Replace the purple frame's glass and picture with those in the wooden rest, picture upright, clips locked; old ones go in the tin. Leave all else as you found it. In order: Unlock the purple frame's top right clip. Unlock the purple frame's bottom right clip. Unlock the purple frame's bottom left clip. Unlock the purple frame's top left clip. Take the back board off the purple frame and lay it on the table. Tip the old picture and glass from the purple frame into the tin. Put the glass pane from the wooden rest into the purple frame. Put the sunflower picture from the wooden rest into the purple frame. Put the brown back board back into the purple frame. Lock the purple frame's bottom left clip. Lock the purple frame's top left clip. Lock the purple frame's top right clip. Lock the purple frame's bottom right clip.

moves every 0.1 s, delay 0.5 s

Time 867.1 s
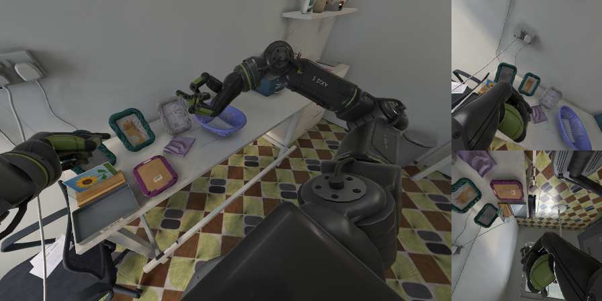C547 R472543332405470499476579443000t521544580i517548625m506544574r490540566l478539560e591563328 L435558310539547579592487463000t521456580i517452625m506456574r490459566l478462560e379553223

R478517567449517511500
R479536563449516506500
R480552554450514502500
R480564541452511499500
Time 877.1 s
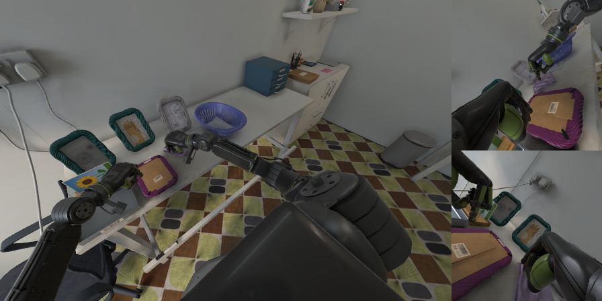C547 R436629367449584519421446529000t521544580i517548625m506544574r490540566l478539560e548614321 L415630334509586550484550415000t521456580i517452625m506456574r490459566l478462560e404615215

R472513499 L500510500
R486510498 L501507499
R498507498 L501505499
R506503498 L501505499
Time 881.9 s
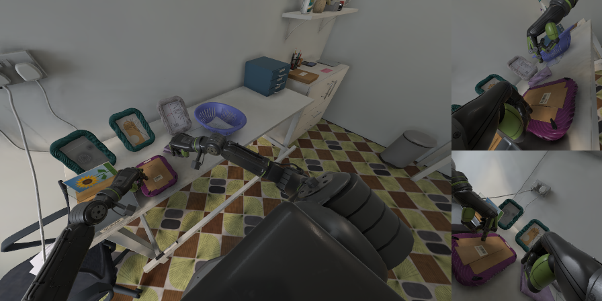C547 R445624357449584518421446528000t521544580i517548624m506544574r490540566l478539560e558616317 L415641336509586551485551415000t521456580i517452625m506456574r490459566l478462560e406617217

R500499499t496481538i497538503 Li501504499
Rt495458541i498547500l501500500 Li500502499
Rt495448524i500541495
R500499499t498463507
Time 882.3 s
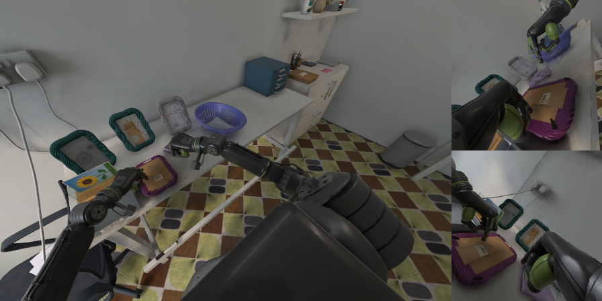C547 R445624356449584518421446528000t521544581i517548625m506544574r490540566l478539560e558616317 L415640336509586551485551415000t521456580i517452625m506456574r490459566l478462560e406617217

Rt499482498 Li501504498
Rt500493498 Li501503499
Li501505498
hold
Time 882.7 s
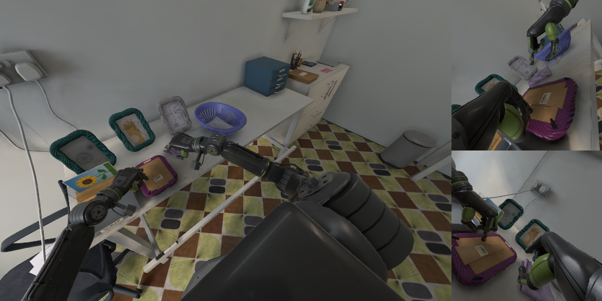C547 R445624356449584518421446528046t516508625i515593627m506544574r490540566l478539560e558616317 L415640336509586551485551415000t521456580i517452625m506456574r490459566l478462560e406617217

Li501507497
hold
Li501508497
Li501508497
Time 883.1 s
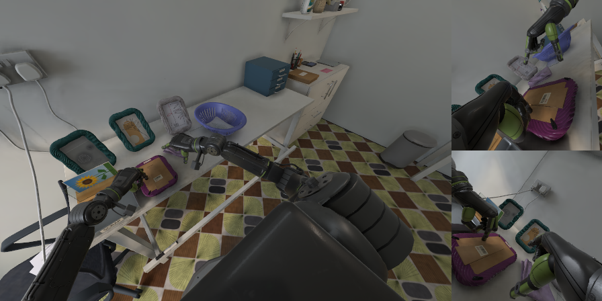C547 R445624356449584518421446528069t515489623i515601625m506544574r490540566l478539560e558616317 L415640336509586551485551415000t521456580i517451625m506456574r490459566l478462560e406617217

Li502509496
Li502510496
R499499498500498499500t500515501i500490500 L501502498i502511495
R496500497500495497500t500518498i500489500 L501497497
R491502496501490495500t500516495i500490499 L498491493i501510495
R486503493502484491500t500511489i500490488 L493487485
R483504491502481489500t500504495i500493490 L489484476i499496502
R482504490502479488500t500505491 L486484468i499492504
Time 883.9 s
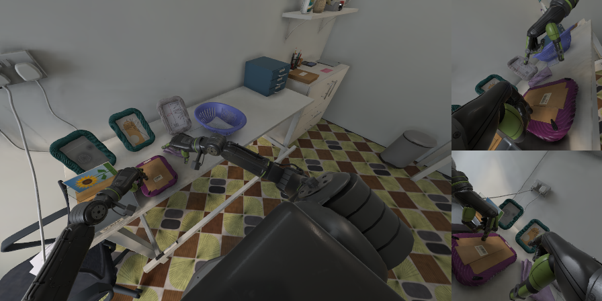C547 R445624356449584518421446528070t515488623i515601625m506544574r490540566l478539560e558616316 L415640336509586551485552416000t521456580i518454624m506456574r490459566l478462560e406617216

R482505490502479488500t500503496i500499497 L484485464i499494503
R482504490502479488500t500507495i500496501m500500499r500500499l501500499 L484486465i499495502
R482505490502478488500t500501498i500498497m500499500r501500500l501500500 L487488470i499496502
R482505490502479489500t500502499i500497499m500500499r500500499 L491491480
